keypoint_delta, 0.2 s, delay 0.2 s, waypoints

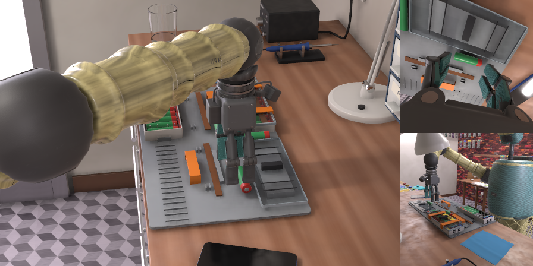R 50 660 1000, 0 100 0, 16 0 -99, 73. Camera 713, -1 51 86, 100 2 0

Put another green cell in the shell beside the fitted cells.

R500516499498499504500499495
